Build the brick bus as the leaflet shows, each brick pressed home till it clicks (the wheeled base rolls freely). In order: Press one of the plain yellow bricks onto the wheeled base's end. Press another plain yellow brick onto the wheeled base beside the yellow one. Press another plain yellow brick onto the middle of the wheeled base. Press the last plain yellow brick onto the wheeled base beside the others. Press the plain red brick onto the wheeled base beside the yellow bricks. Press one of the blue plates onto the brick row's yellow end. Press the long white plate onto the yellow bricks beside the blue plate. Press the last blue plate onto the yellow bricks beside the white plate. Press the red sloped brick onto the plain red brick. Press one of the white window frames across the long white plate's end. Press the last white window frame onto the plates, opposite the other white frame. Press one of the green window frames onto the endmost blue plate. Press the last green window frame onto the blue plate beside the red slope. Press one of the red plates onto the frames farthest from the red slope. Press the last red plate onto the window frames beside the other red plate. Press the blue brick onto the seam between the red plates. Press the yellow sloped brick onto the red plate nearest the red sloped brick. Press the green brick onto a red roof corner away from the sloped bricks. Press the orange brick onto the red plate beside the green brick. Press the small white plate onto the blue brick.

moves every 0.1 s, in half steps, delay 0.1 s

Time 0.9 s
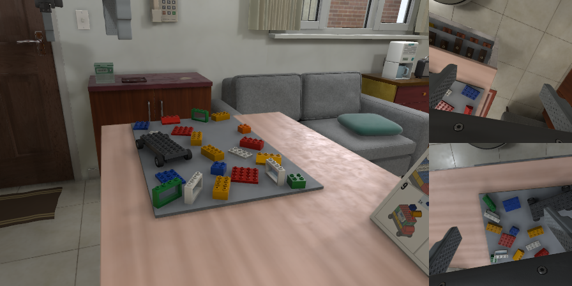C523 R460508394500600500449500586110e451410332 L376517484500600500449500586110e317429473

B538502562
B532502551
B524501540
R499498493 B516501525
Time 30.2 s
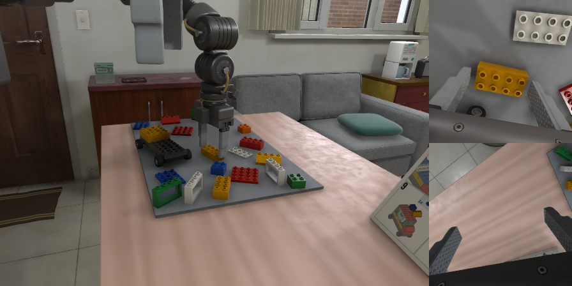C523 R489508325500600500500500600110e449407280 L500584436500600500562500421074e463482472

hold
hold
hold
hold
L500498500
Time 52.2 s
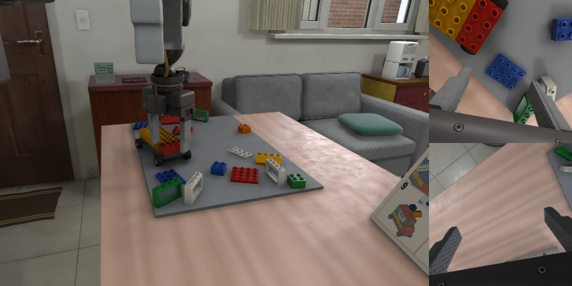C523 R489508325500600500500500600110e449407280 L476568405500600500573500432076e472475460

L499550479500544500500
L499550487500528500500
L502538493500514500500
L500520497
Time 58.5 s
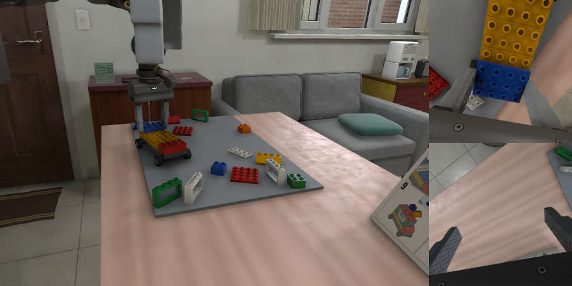C523 R489508325500600500500500600110e449407280 L458572450500600500418500442063e427480497

hold
hold
L500496500
L500484500
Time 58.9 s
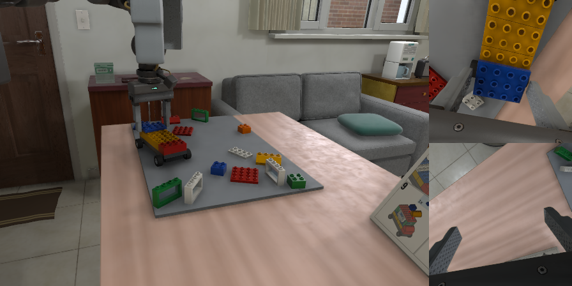C523 R489508325500600500500500600110e449407280 L458571450500600500418500442073e427480497

L500476497
L499480499
L500490500500500500470
hold
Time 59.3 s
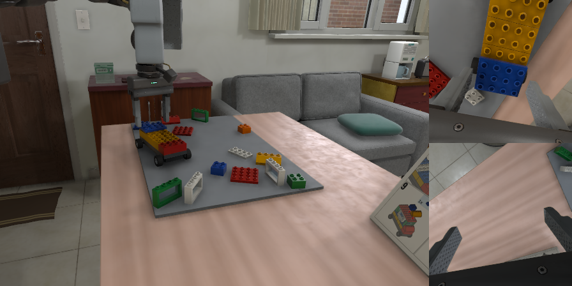C523 R489508325500600500500500600110e449407280 L458568450500600500418500442057e427479497

L500504500
L500508500
L500512500
L500514500
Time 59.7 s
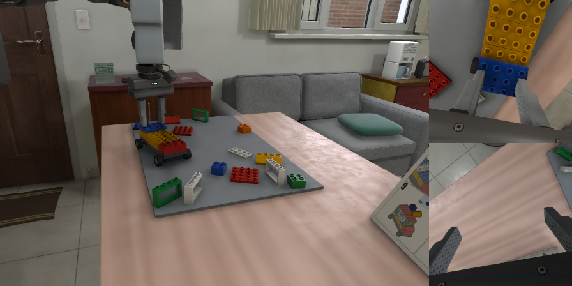C523 R489508325500600500500500600110e449407280 L458569450500600500418500442042e427480497

L499518501500500503500
L498524504
L497530506
L497534506
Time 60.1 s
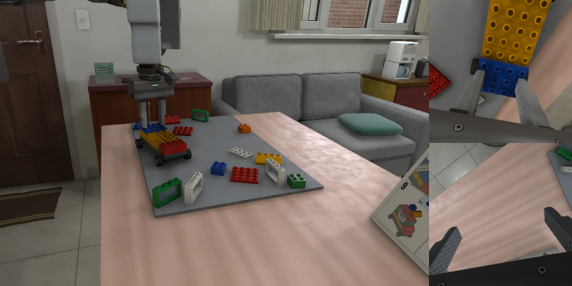C523 R489508324500600500500500600110e449407280 L458570450500600500418500442041e427480497

L496536507500500503500
hold
hold
hold
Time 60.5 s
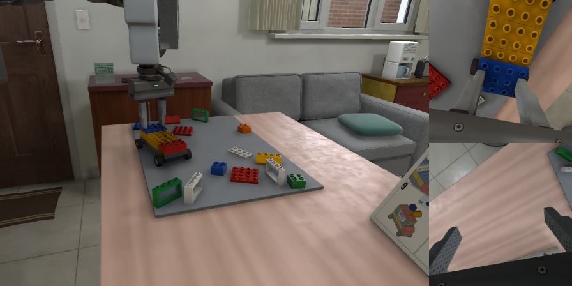C523 R488508324500600500500500600110e449407280 L458570450500600500418500442041e427480497

hold
hold
L497520503
L499502501500500500500
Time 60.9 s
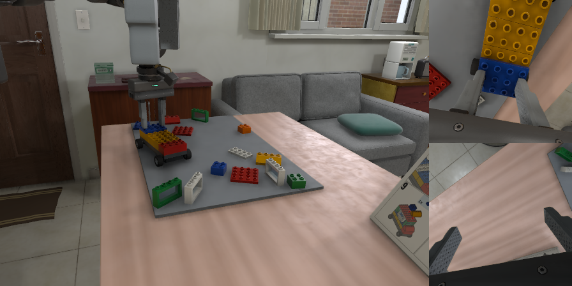C523 R489508324500600500500500600110e449407280 L458570450499600500418500442041e427480497

L501488499
L506478497500496500535
L516474493500484500500
L533480491500472500500
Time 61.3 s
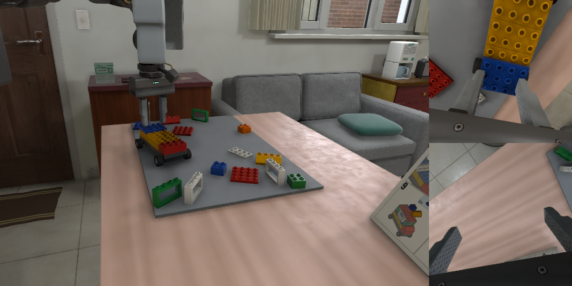C523 R489508325500600500500500600110e449407280 L459567450500600500421500439057e428479496

L554490491500456500500e539482483
L573498490500442500500
L587502488500430500500
L594504484500422500500
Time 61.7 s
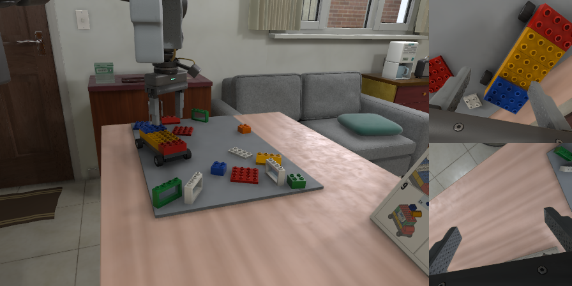C523 R489508325500600500500500600110e449407280 L473566448499600500451500413076e438476491

L597506484500420500500
L597512484501418499500
L598520485501418499500e567504449
L598526485501418499500
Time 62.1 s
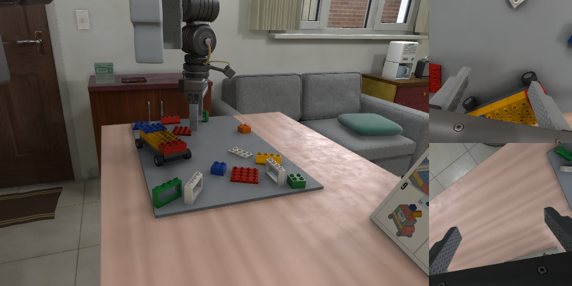C523 R489508325500600500500500600110e449407280 L493568444499600500507500400076e452477482

L597530487501420499500
L591532483499424499500
L578530487500434497500
L563524491501446499500
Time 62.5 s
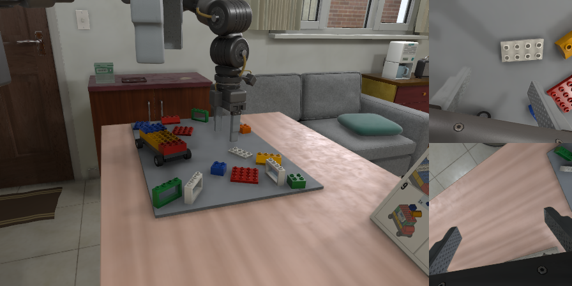C523 R489508325500600500500500600110e448407280 L512574442499600500557500418076e464482470

L544516495501464499500
L526510495500478500500
L510504499500490500500
hold
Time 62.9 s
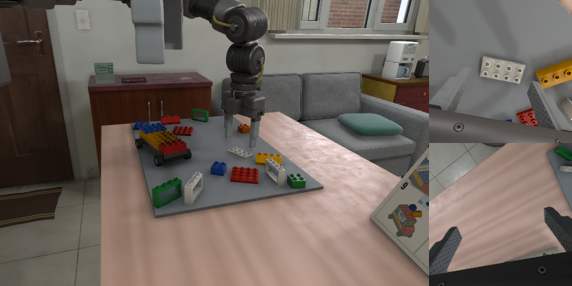C523 R489508325500600500500500600110e449407280 L519577441499600500572501430076e469484465

L500500500
hold
hold
L500522500
L500544500
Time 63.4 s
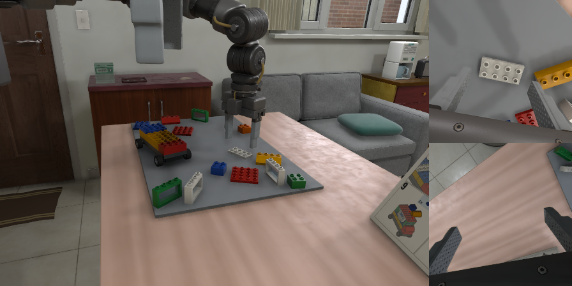C523 R489508325500600500500500600110e449407280 L519580441499600500571501430076e469485465

L500546500
L501530501499500499475
L500516500
hold
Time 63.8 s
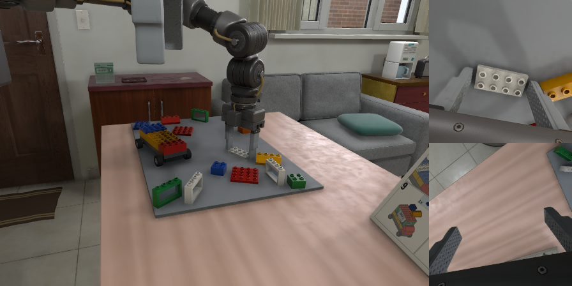C523 R489508325500600500500500600110e449407280 L519585441500600499571500430063e469489464

L500500500
L500498500501498499500
L494488500501494499500
L483472499500488500500
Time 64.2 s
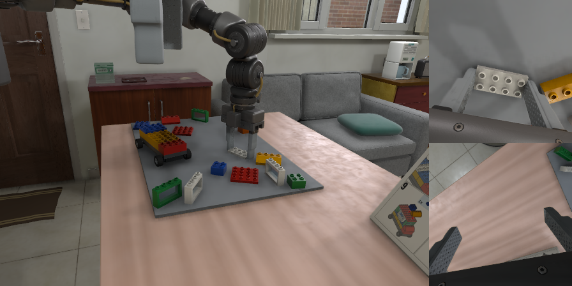C523 R489508325500600500500500600110e449407280 L518584441500600500573500432063e469489465

L465444500499476501500e476468533
Re500496500 L449426501500464500500e469446540
L433426502500452500500e460432545
L416444501500442503500e453446549
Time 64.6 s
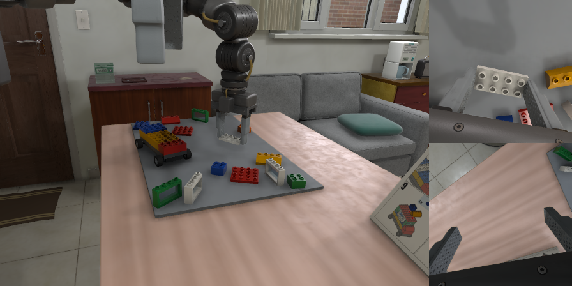C523 R489508325500600500500500600110e449407280 L507570441501600500589499455063e463479473

L407468502500436503500e449474551
L405488504500434503500e449496548
L407496502499432501500e449500545
L407500502499432501500e453494535
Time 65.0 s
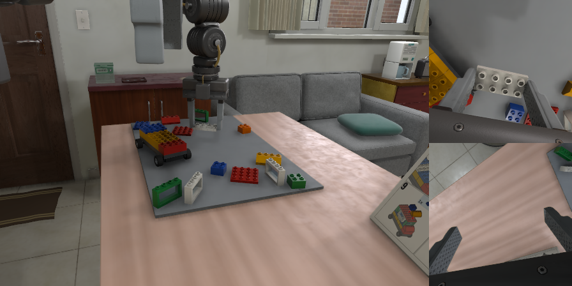C523 R489508325500600500500500600110e449406280 L490567441501600500600499495063e452476482

L408500501499434501500e455494531
L408500501500436503500e456504530
L415500500500440503500e458506531
L429500500499450501500e464504523
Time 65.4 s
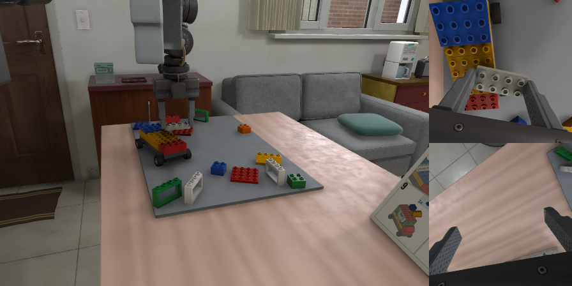C523 R489508325500600500500500600110e449407280 L471567441500600500592500539063e442476489

L449500501500462500500
L466502502500474500500
L483506499
L493510498500496503500
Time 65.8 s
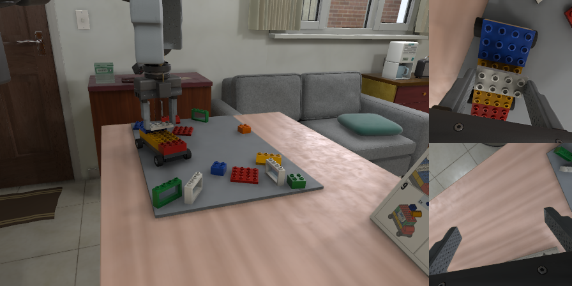C523 R489508325500600500500500600110e449407280 L463568441500600500582500557063e438477492

L499508499
hold
hold
hold
L499508501
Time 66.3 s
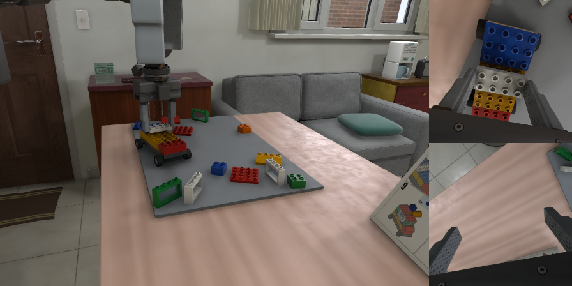C523 R489508325500600500500500600110e449407280 L463569441499600500582501557063e439477491

L499516501501500499500
L498516504
hold
L500504503
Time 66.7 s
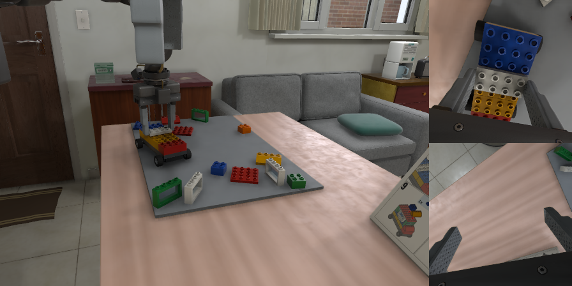C523 R489508325500600500500500600110e449407280 L463572442500600500582500557063e439479491

L500504503
L500510503
L500516503
L500524503499500501500
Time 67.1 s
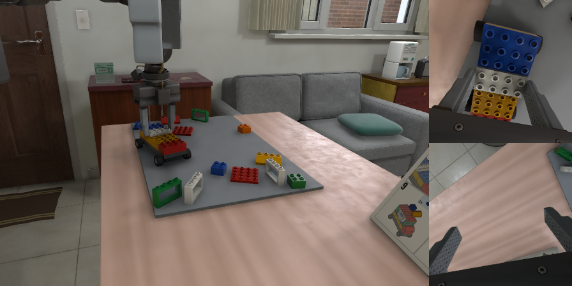C523 R489508324500600500500500600110e449407280 L463572442500600500582500557063e439479491

L498528504
hold
hold
L498524504
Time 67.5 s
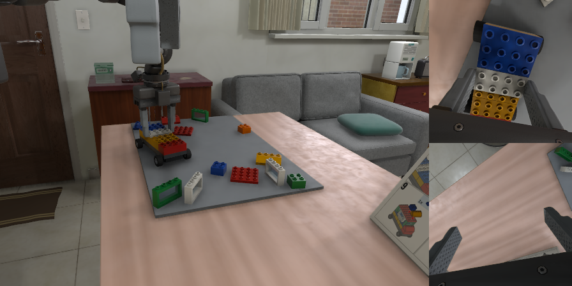C523 R489508324500600500500500600110e449407280 L463573442500600500582500557063e438480492

hold
hold
hold
L500512503
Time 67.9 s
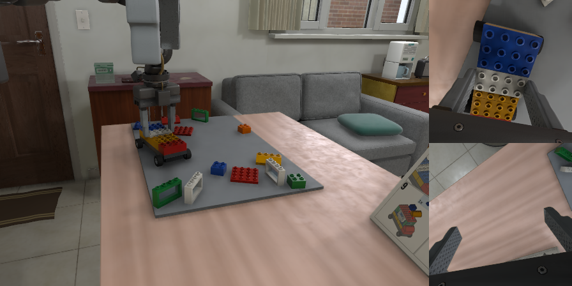C523 R489508324500600500500500600110e449407280 L463573442500600500582500557063e438480492

L500504503500500500513
L500502500
hold
L501500499
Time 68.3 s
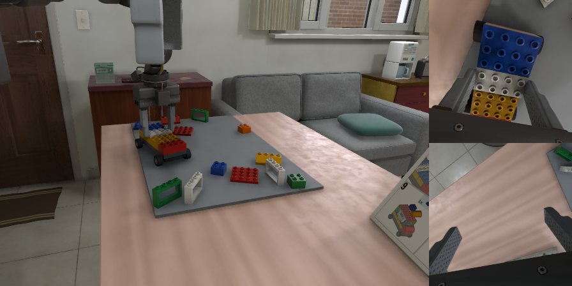C523 R489508325500600500500500600110e449407280 L463573442500600500582500557076e438480492

hold
hold
L500498500
L500488500
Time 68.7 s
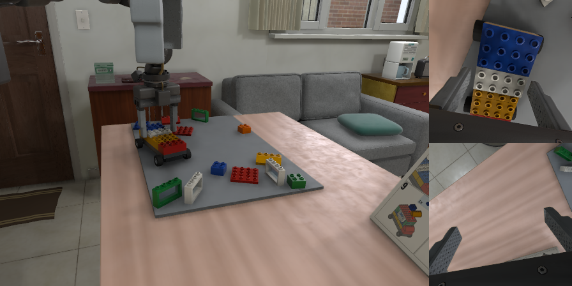C523 R489508325500600500500500600110e449407280 L463572442500600500582500557076e438480492

L497476503500498500500
L492466515500490500500
L483466532500478500500
L471478557500464500500
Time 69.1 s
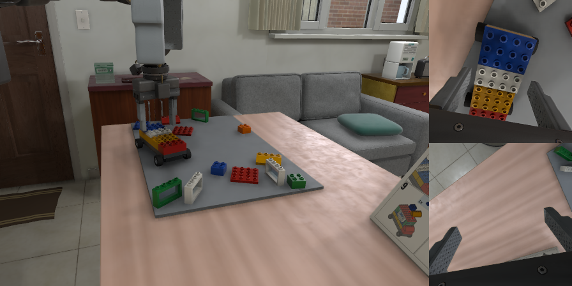C523 R489508325500600500500500600110e449407280 L461566446500600500576500566076e433478494

L459494579500450500500
L448506603500436500500
L442514617500426500500
L439528619500424500500
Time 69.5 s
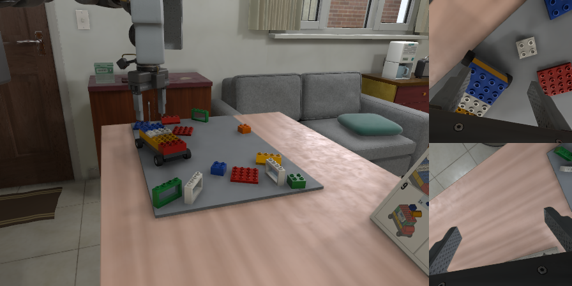C523 R489508325500600500500500600110e449407280 L450568468500600499537501593076e407483502

L441540615501428501500
L448544600501436501500
L459542582501448501500
L472534558503464500500
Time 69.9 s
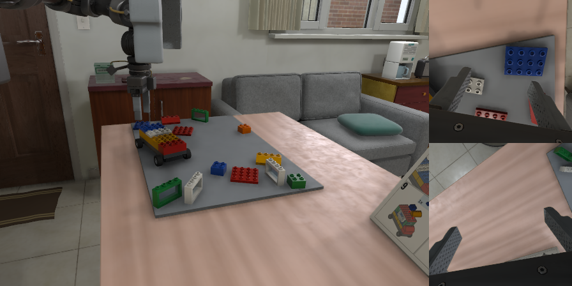C523 R489508325500600500500500600110e449407280 L441575486500600499499501600076e387487503

L483522535503478500500
L492510515501490499500
hold
hold
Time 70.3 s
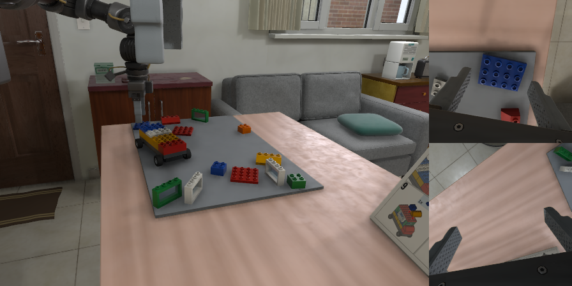C523 R489508325500600500500500600110e449407280 L438578491500600500489500599076e384488503

hold
hold
L501518501
L501536501
L501536501
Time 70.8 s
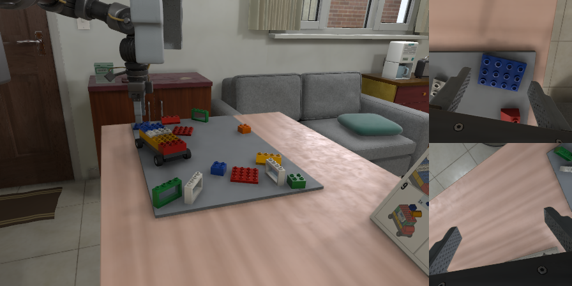C523 R489508325500600500500500600110e449407280 L439581491500600500489500599076e385488503

L501526501500500500475
L500512500
L499504499
hold
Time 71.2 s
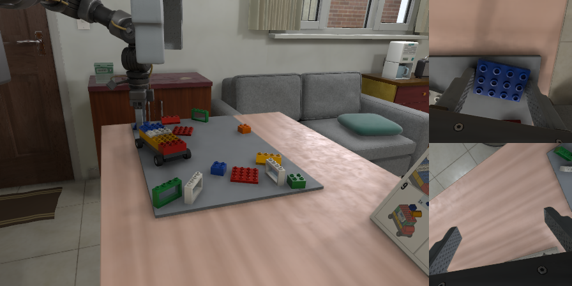C523 R489508325500600500500500600110e449407280 L439585491500600500489500599063e387488503

L500498497
L503484494500504500500
L509466486500508500500
L517446465500518500500
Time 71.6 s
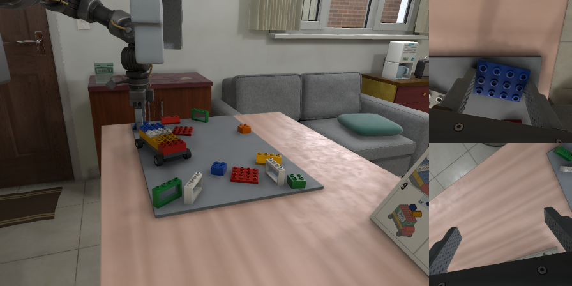C523 R489508325500600500500500600110e449407280 L440582490500600500492500600063e386487503

L527432444500528500500
L543428419501542501500
L553434399500554503500
L559456385500562503500
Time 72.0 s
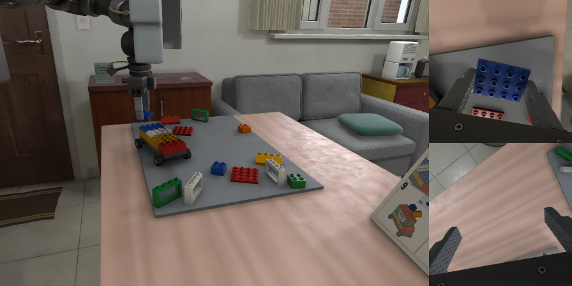C523 R489508325500600500500500600110e449407280 L446570477501600501514499599063e398485503

L562478379499564501500
Re499500501 L564494375497566500500e654470463
L562500376497564500500e655456446
L555498392500556500500e638460440
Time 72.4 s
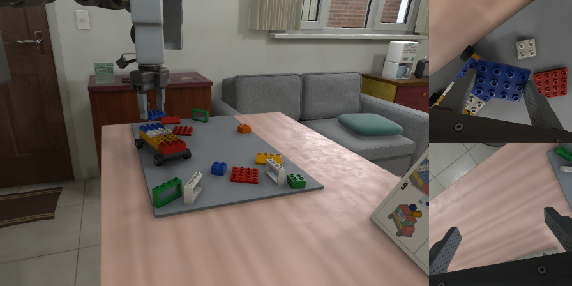C523 R489508325500600500500500600110e449407281 L459566453500600500557500582063e428478496

L546500408500550500500e614476438
L532510432499536499500e578490452
L523516454499524499500e551500469
L512516478499512499500
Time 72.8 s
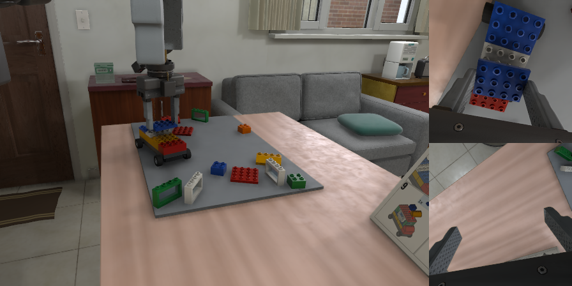C523 R489508324500600500500500600110e449406281 L468567435500600501580500561063e447475486

L504512493
L500508500500502500500
hold
hold
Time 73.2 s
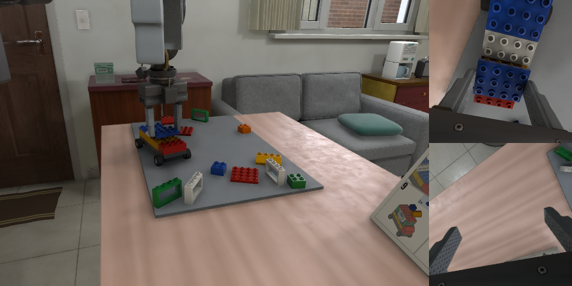C523 R489508325500600500500500600110e449406281 L469569434500600500582500557063e449476485

hold
hold
L500508500500498500500
L500514500
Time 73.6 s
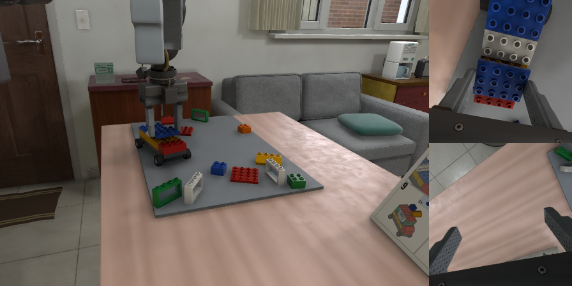C523 R489508325500600500500500600110e449406281 L469570434500600500582500558063e449477485

L499514501
L499508501
L500504503
L500504503
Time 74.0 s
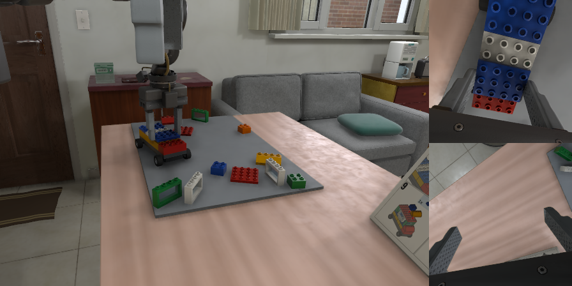C523 R489508325500600500500500600110e449406281 L469572434500600500582500557063e449478485

L501504501
L501506501
hold
hold
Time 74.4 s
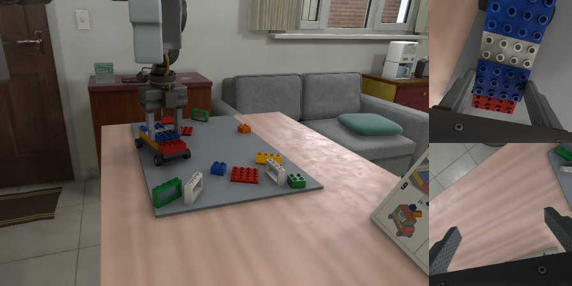C523 R489508325500600500500500600110e449406281 L469572434500600500582500557063e448478485

hold
L501500501500500500500
hold
hold
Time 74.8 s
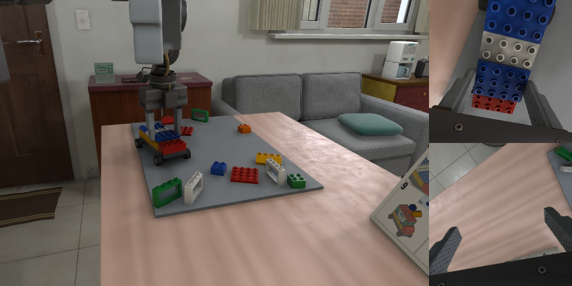C523 R489508325500600500500500600110e449406281 L469572434500600500582500557063e448478485

hold
L500500500
hold
hold
hold
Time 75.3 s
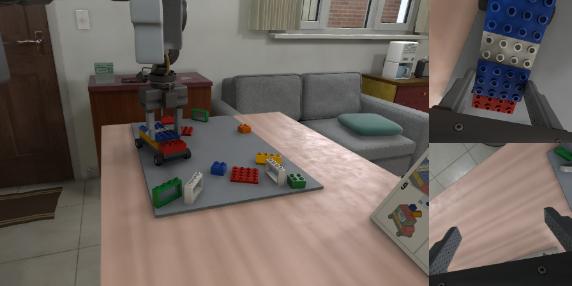C523 R489508325500600500500500600110e449406281 L469572434500600500582500558063e448478485

L500500500500500500510
L500500500500500500509
hold
hold
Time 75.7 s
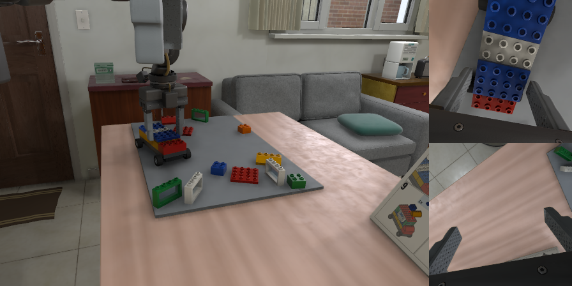C523 R489508325500600500500500600110e449406281 L469572434500600500582500558072e448478485

hold
L499492499
L499482499
L499480499
L500484500500500500470
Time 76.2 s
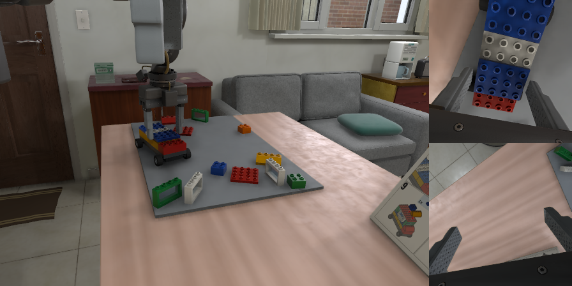C523 R489508325500600500500500600110e449406281 L469570434500600500582500557072e448477485

hold
L500500500
L500506500
L500508500
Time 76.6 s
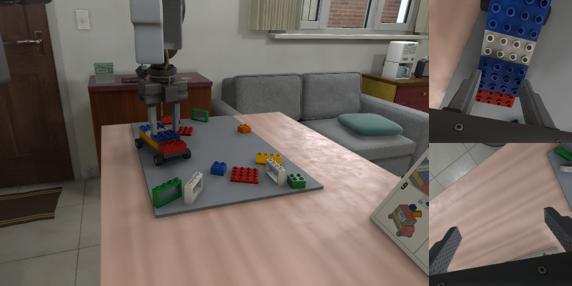C523 R489508325500600500500500600110e449406281 L469569434500600500582500557042e448477485

L500512500
L499514501
L498520504501500501500
L498526504
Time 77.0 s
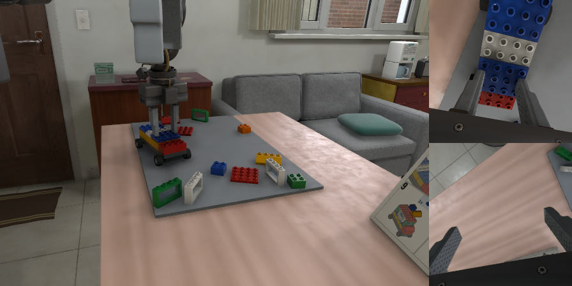C523 R489508324500600500500500600110e449406281 L469570434500600500582499557042e448477485

L498532504500500503500
L498534507
L498536507500500503500
hold
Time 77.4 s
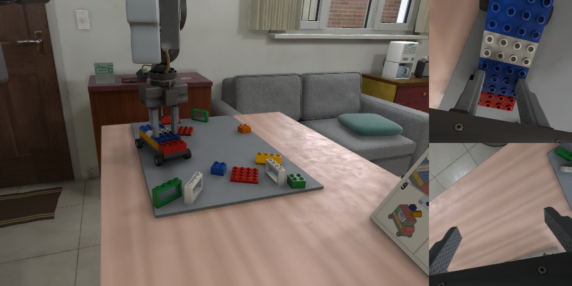C523 R488508324500600500500500600110e449406281 L469570434500600500582500557041e448478485

hold
hold
L498534507
L498520504
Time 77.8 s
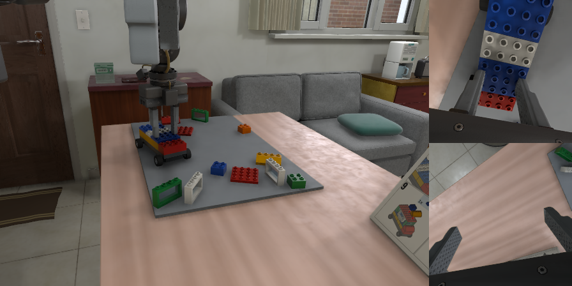C523 R488508324500600500500500600110e449406281 L469570434500600500582500557041e448478485

L499504501500500500500
L500492500
L500484503500500500535
L495482515500502500500
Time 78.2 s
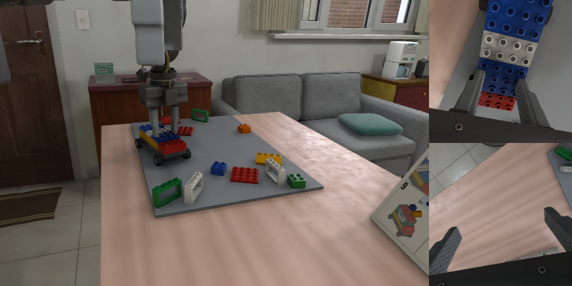C523 R490508325500600500500500600110e449407281 L469569434500600500582500557042e448477486

L493490534500504500500
L492498565500506500500
L492502592500510500500e416502551
L489502617500512500500
